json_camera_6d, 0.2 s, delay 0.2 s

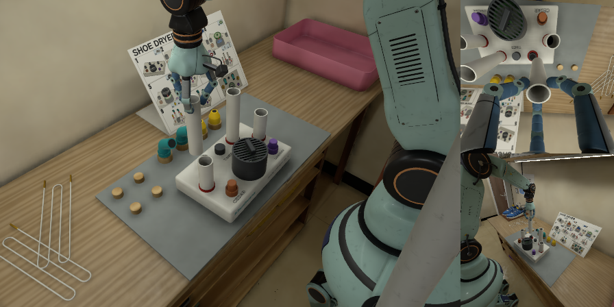R -89 -124 798, -1 72 70, -93 25 -28, 33, tips 0 -23 146, 22 13 146, -22 13 147. Base. Camera 756, 1 -71 -70
{"arm": {"position": [-0.089, -0.124, 0.798], "rotation": [0.378, 0.647, -0.662, -0.926, 0.253, -0.281], "gripper": 0.033, "thumb": [0.000, -0.023, 0.146], "index": [0.022, 0.013, 0.146], "middle": [-0.022, 0.013, 0.147]}, "base": [0.000, 0.000, 0.000]}

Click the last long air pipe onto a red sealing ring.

{"arm": {"position": [-0.068, -0.113, 0.818], "rotation": [0.378, 0.645, -0.664, -0.926, 0.259, -0.276], "gripper": 0.018, "thumb": [0.000, -0.014, 0.142], "index": [0.010, 0.006, 0.141], "middle": [-0.008, 0.007, 0.141]}, "base": [0.000, 0.000, 0.000]}
